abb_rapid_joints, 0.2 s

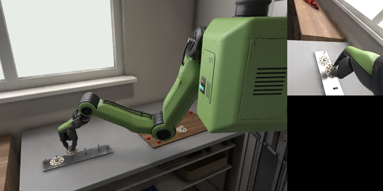R joints 16 15 100 -83 25, 557 -282 60, 0 0 -100, 91 -41 0, 3, tips 14 34 125, 16 60 126, 6 44 67, -10 42 59. Torso joints 660. Base. Camera 288 448 538, -4 -94 -34, -100 4 -1
MoveAbsJ [16.1,15.1,100.5,-82.8,24.7], vmax, fine, tool0;
g_MoveTo 2.9;
Set_thumb [14.2,34.0,124.8];
Set_index [15.5,59.6,125.9];
Set_middle [6.3,44.0,66.7];
Set_ring [-10.2,42.2,58.7];
Set_torso [659.6];
Set_base [0.0,0.0,0.0];

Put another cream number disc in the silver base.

MoveAbsJ [15.5,15.0,99.4,-81.0,24.5], vmax, fine, tool0;
g_MoveTo 0.0;
Set_thumb [14.1,40.9,122.9];
Set_index [16.5,52.3,123.8];
Set_middle [6.2,43.8,67.1];
Set_ring [-10.2,42.3,58.5];
